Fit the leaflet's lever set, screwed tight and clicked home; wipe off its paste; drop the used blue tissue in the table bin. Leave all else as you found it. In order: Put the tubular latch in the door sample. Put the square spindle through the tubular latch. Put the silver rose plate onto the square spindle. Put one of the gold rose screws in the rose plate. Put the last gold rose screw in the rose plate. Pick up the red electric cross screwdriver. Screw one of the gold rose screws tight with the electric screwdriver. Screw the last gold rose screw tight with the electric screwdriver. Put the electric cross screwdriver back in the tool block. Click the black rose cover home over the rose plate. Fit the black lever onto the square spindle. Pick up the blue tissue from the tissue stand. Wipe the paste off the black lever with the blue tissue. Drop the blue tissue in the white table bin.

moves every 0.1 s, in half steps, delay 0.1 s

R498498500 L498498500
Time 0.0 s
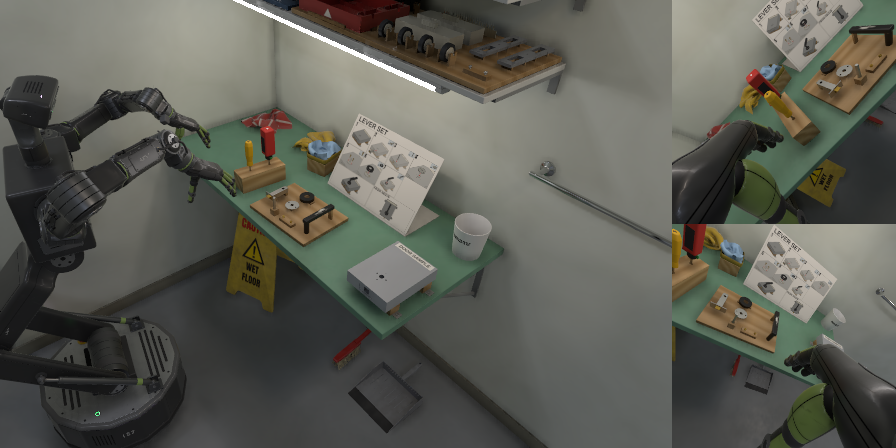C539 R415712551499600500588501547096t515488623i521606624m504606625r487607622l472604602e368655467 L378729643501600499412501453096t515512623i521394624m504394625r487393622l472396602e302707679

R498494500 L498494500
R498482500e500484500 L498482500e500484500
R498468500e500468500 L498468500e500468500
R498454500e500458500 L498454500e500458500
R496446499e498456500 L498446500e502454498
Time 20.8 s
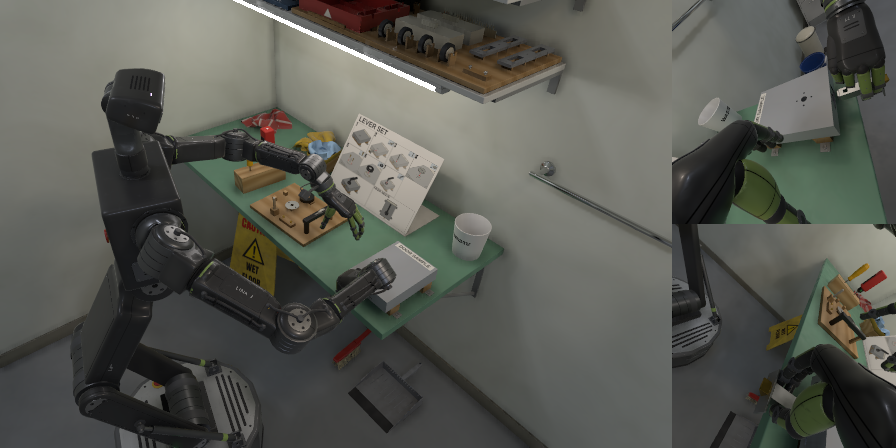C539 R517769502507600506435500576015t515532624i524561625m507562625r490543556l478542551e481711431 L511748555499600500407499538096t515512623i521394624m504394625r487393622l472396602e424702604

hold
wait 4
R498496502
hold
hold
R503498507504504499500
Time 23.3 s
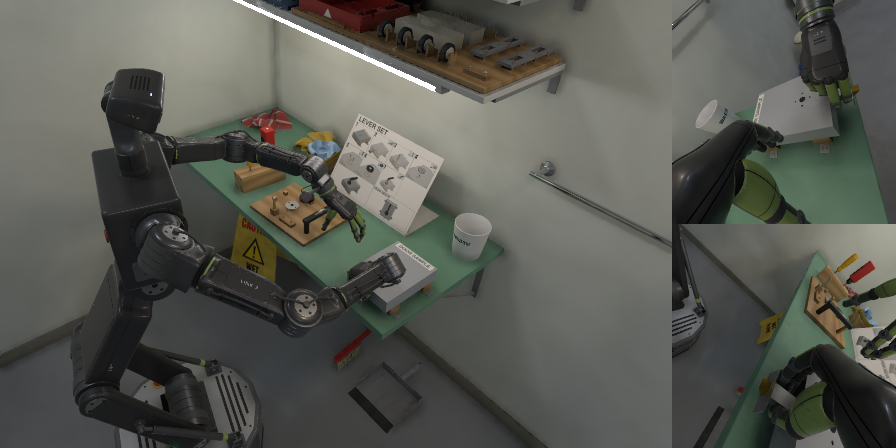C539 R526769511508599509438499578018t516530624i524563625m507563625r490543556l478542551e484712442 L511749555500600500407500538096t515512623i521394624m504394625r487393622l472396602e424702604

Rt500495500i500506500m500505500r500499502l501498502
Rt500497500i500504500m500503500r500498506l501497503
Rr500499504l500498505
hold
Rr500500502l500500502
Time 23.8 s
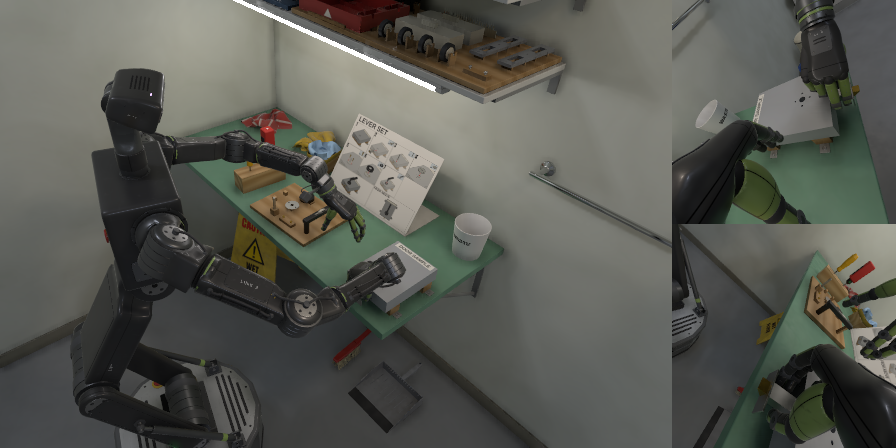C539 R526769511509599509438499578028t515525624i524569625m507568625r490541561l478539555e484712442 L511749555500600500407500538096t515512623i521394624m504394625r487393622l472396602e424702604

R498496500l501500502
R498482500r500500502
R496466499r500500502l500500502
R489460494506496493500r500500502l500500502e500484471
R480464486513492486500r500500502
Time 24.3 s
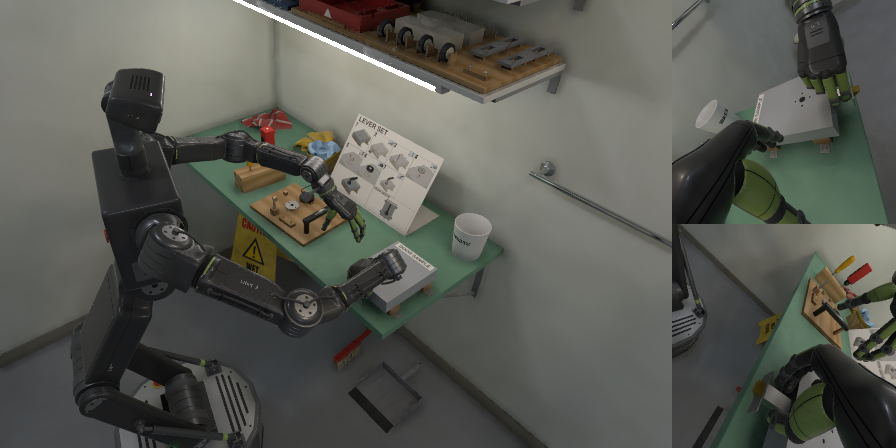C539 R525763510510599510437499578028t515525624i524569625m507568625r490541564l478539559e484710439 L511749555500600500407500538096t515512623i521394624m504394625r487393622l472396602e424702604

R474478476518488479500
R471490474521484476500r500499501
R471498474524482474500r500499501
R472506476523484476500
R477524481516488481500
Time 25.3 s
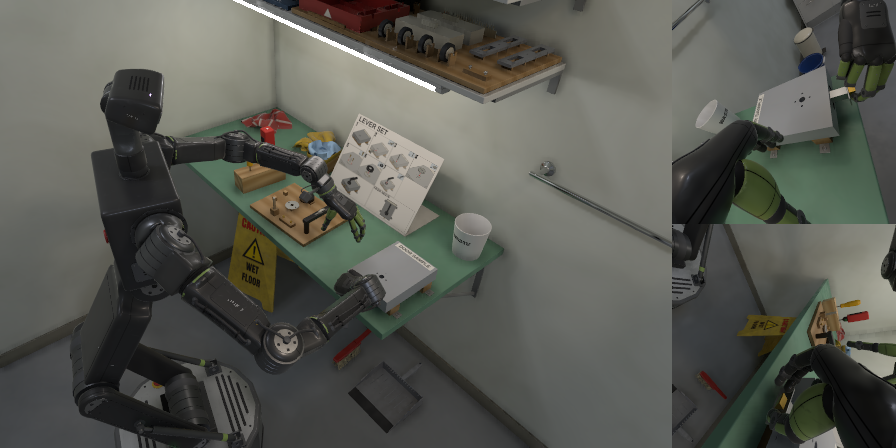C539 R522769507532587538424499565028t516525624i524569625m507568625r490540566l479539559e476716423 L511749555500600500407500538096t515512623i521394624m504394625r487393622l472396602e424703604

R525498526
R518498520
R513496515
R510496510
R507496507t499500500
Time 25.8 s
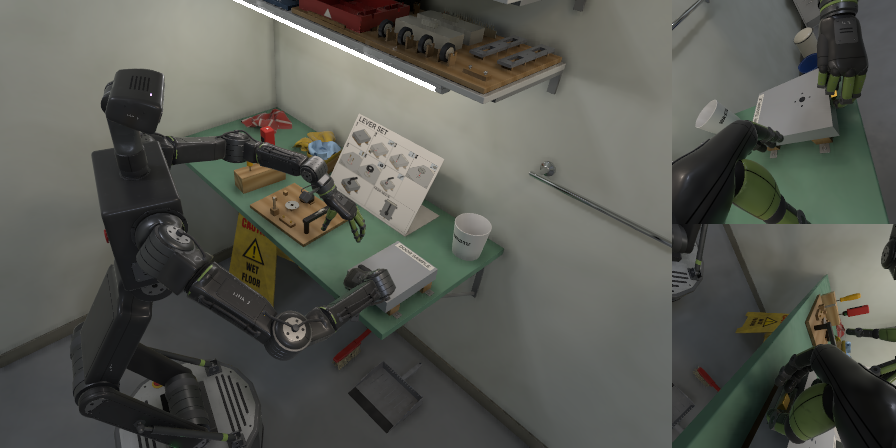C539 R527769511531587538424499564028t517526624i524569625m507568625r490540566l479539559e479717431 L511748555500600500407500538096t515512623i521394624m504394625r487393622l472396602e424703604

Rt498499500m499500501
Rt497499500
Rm498499501
R501496504t496498501
R492494498500502498500
R482486490500504500500e493490472
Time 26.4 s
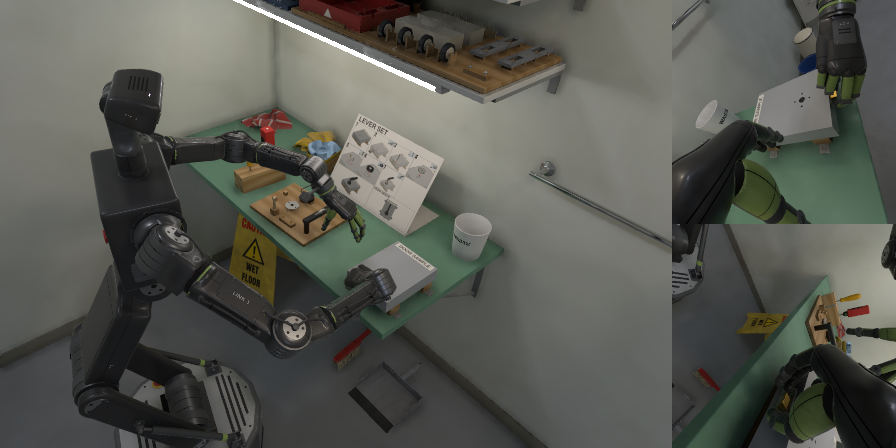C539 R527769511531587538423499564028t516526625i524569625m506568625r490540566l479539559e479717430 L511748555500600500407500538096t515512623i521394624m504394625r487393622l472396602e424703604

R478464479495508505500t497499500
R481442472490512510500t500500499
R493442476490510510500t501501500m501500500
R501458486492508509500t502501500
R501478496495504505500
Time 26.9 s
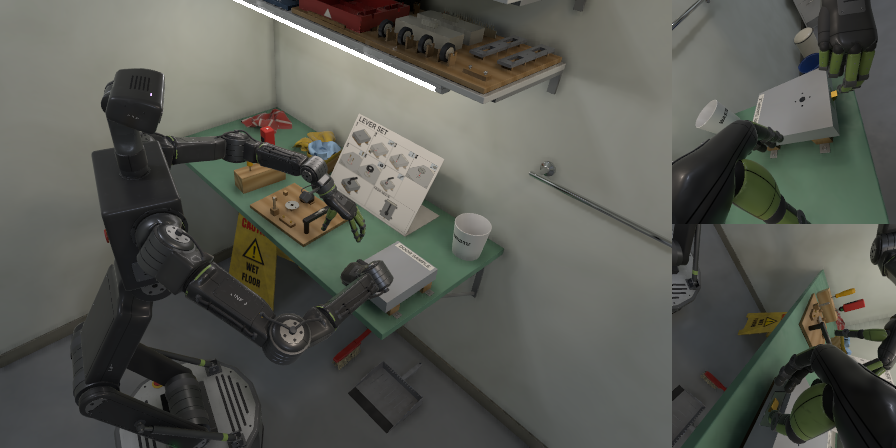C539 R524759506529591530429499570028t514525625i524569625m506568626r490540566l479539559e479710424 L511748555500600500407500538096t515512623i521394624m504394625r487393622l472396602e424702604

hold
R498498502
hold
hold
Rt500496500i500505501m499497497
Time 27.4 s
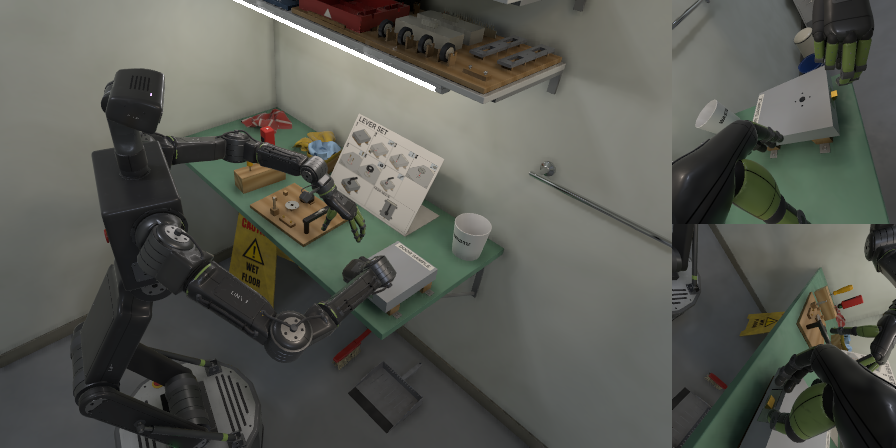C539 R525757505528592529429499571028t515525625i524569625m506568626r490540566l479539559e479710424 L511749555500600500407500538096t515512623i521394624m504394625r487393622l472396602e424702604

Rt500485502i498517503m499484486
Rt500472501i495528501m499478470
Rt500469498i495529497m500482460
Rt500478496i494519495m501492467
Rm501498484
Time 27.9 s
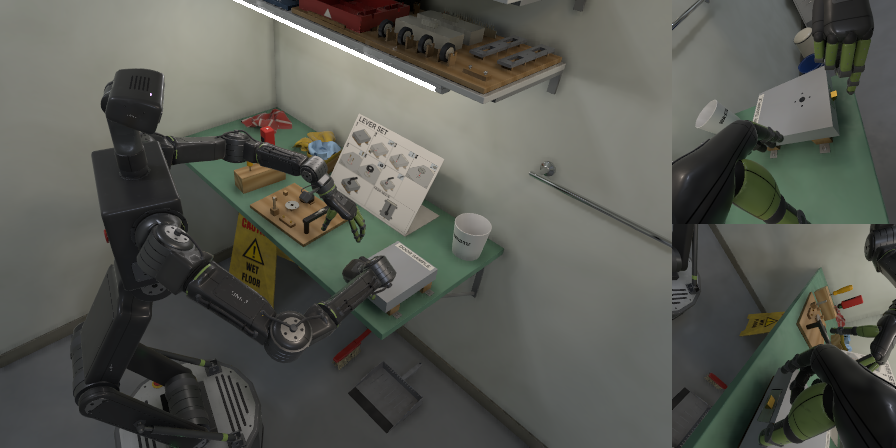C539 R525757505528592529429499571063t515495625i519601626m505544587r490540566l479539559e479710424 L511749555500600500407500538096t515512623i521394624m504394625r487393622l472396602e424702604

Ri497503499m501499494
Rm500500496
hold
hold
hold
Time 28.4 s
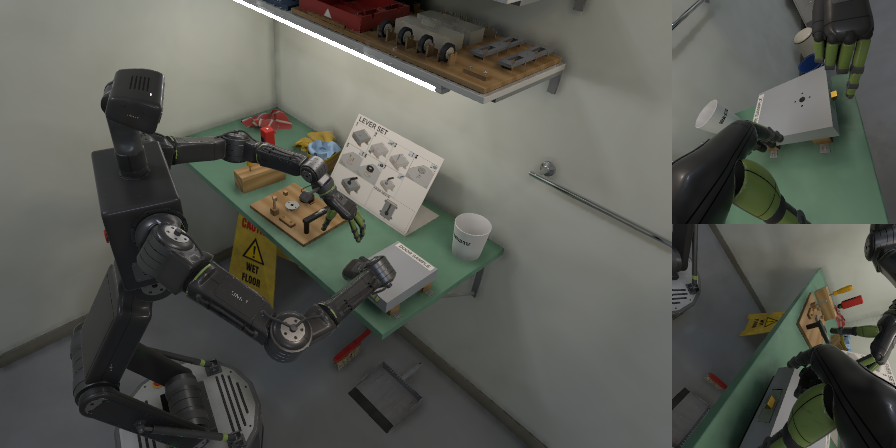C539 R525757505528592529429499571072t515488623i515606624m506543574r490540566l479539559e479710424 L511749555500600500407500538096t515512623i521394624m504394625r487393622l472396602e424702604

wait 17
R485500505t500511502i500490502 L496498489500502500500
R468502508t500517502i500483502 L493498474500504500500e510494490
R444508513t500515501i500485501 L490496449500508500500
R425510519t500511500i500489500 L488494428500512500500
R412514523t500510500i500490500 L486498420500514500500
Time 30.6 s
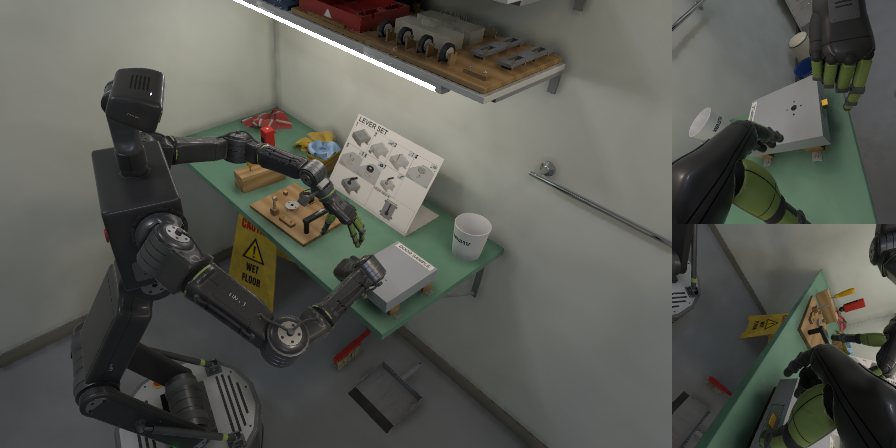C539 R514759508528592528429499571045t515505625i515587626m506543574r490540566l479539559e477711420 L510748545500600500410500543096t515512623i521394624m504394625r487393622l472396602e427702601

R407514526t500513500i500489500 L487498424500514500500
R405516528t500511500i500489500e487506483 L489496443498510500500
R405514528t500509500i500488500 L493496464498506500500
R405514526500500500500t500508500i500488500 L495498485
R405514526t500509500i500493500
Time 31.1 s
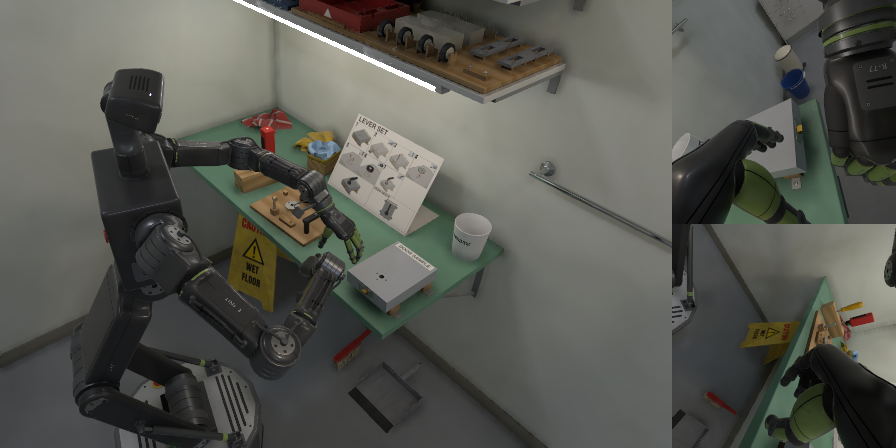C539 R489764514528592528430500571020t515521625i515569626m506543574r490540566l479539559e473713415 L508748531500600500414500550096t515512623i521394624m504394625r487393622l472396602e431703595

R409514524t500503499i500494499
R416512522t502516495i503481494m500500498r500500498l500500498
R438510516t500505499i500494499m500501500r499500500l501500500
R461506512t501513497i501489497m500500498r500500498l501500499
R478502506t499495502i498510503m500500502r500500501l500500501
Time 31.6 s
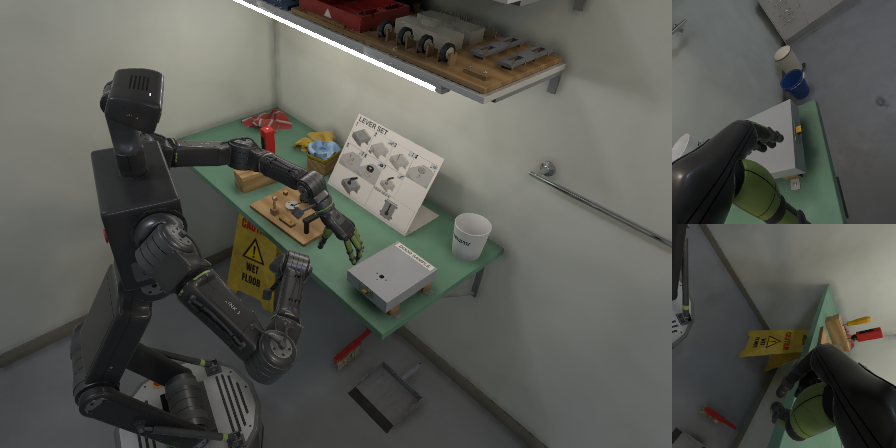C539 R471767519528592528430500571000t516535622i516555623m506544573r490540565l479539559e471718417 L508748531500600499413500550096t515512623i521394624m504394625r487393622l472396602e431703595

Rl500500501
hold
hold
B501501504
B505506517
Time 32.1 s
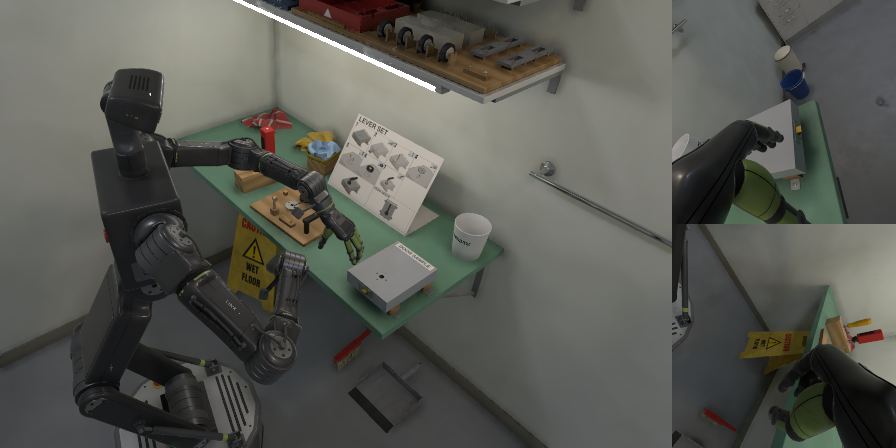C539 R470767520528592529429499571009t515529624i515564626m506544575r490540566l479539560e471718417 L508748531500600500413500550096t515512623i521394624m504394625r487393622l472396602e431703595

B510512535
B514517551
B517520561
B517522563
B516520558
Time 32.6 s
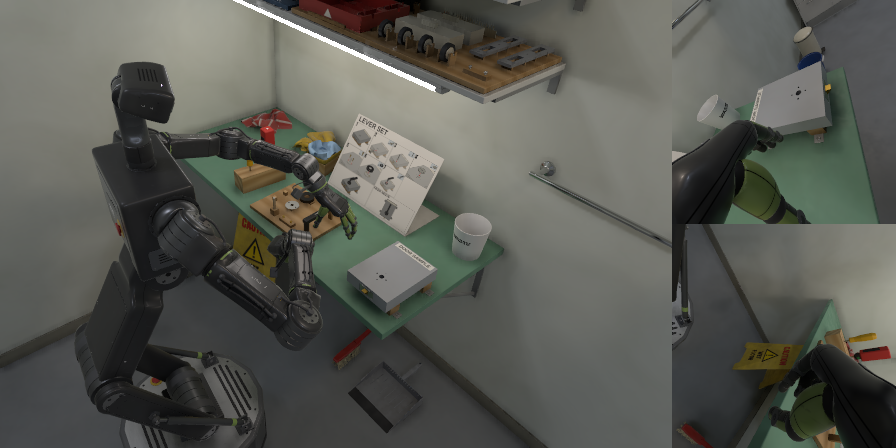C539 R468767548522592533417500556010t515529624i515564626m506544575r490540566l479539560e487718447 L503748567500600499406500533096t515512623i521394624m504394625r487393622l472396602e414703614

B513516547
B509511532
B504505514
L499498494502500500500
hold
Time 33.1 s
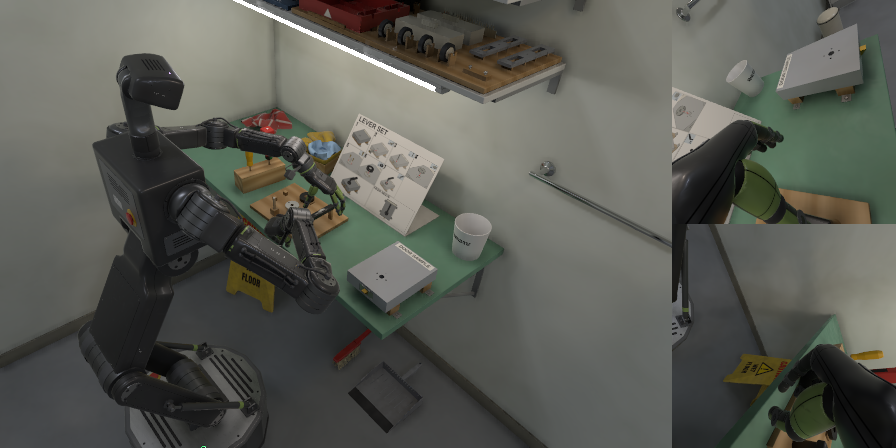C539 R463767563519592535412500548010t515529624i515564626m506544575r490540566l479539560e494718464 L496748585500600499403500523096t515512623i521394624m504394625r487393622l472396602e404703623

L500498498
hold
hold
hold
hold
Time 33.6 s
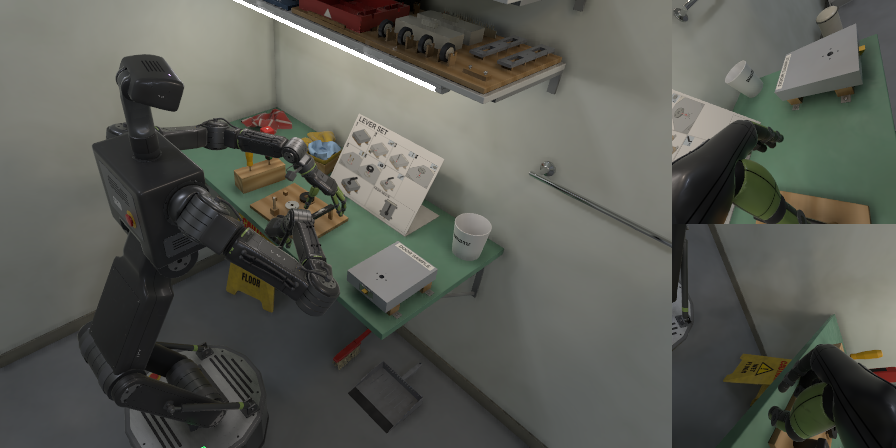C539 R464767562519592535412500548010t515529624i515564626m506544575r490540566l479539560e494718464 L497748584500600500403500523096t515512623i521394624m504394625r487393622l472396602e405703623

hold
hold
Le503480505
Le504456511
L497496504e506446511
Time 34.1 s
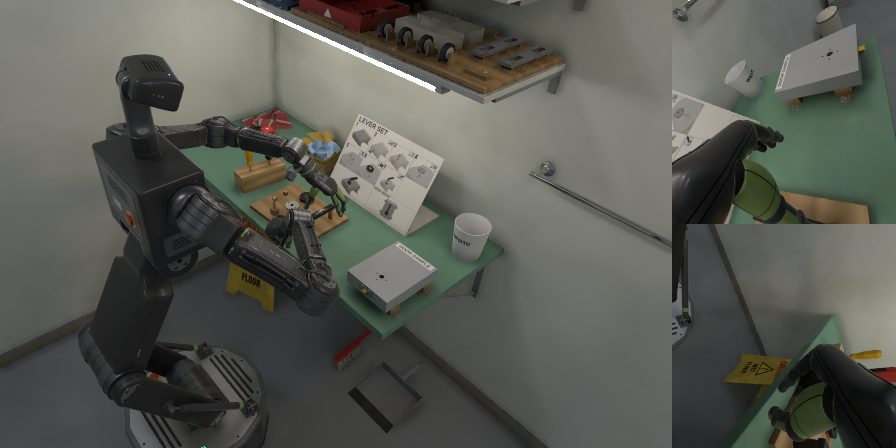C539 R464767562519592535412500548010t515529624i515564626m506544575r490540566l479539560e494718464 L497748584500600500403500524096t515512623i521394624m504394625r487393622l472396602e405698624

L498496502e507446507
Le507446504
L498496500e506452501
L498496502e502472500
hold
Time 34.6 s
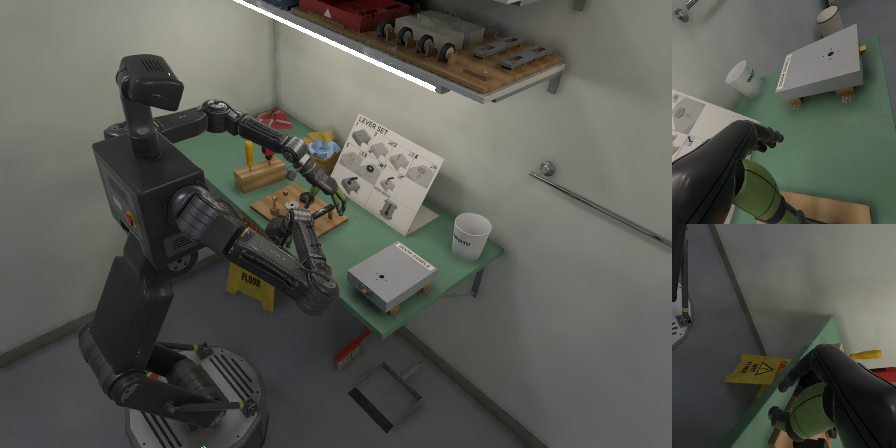C539 R464767562519592535412500548010t515529624i515564626m506544575r490540566l479539560e494718464 L497748584500600500403500524096t515512623i521394624m504394625r487393622l472396602e407686626

hold
hold
hold
L501486506
R497496504 L505468515
R495492515498502502500 L512442529
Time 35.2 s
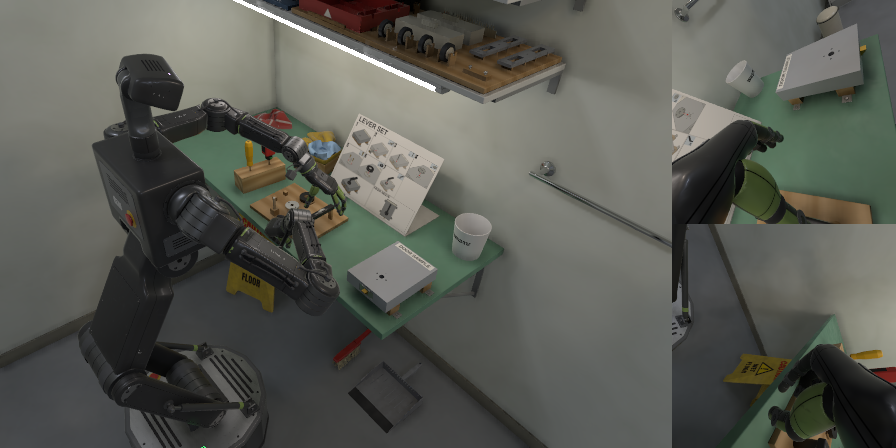C539 R464767562519592535412500548010t515529624i515564626m506544575r490540566l479539560e494718464 L497746585500600500403500524096t515512623i521394624m504394625r487393622l472396602e406685626

R492488531495504503500 L517424538
R486478556491508506500 L519412545
R482470578486512509500 L519410547e503462495
R477462591483514511500 L519410547e508460489
R477460595483516513500 L518416542e511468486
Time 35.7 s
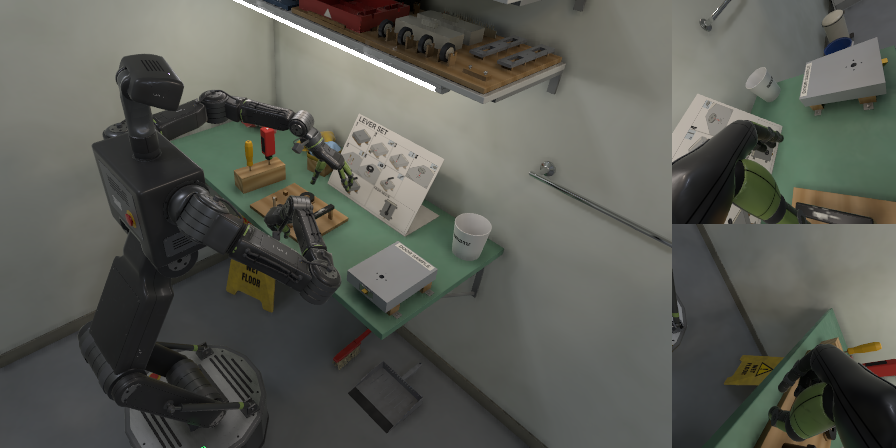C539 R461762576515595526416499554010t515529624i515564626m506544575r490540566l479539560e495721485 L503726597499600500403499523096t515512623i521394624m504394625r487393622l472396602e407675625

R475458595483516513500 L512436531e511478486
R474456597483518513500 L509456518498500498500e510486490
R474460597483518513500 L502480509e505496495
R476466597483516513500
R481480592485514511500
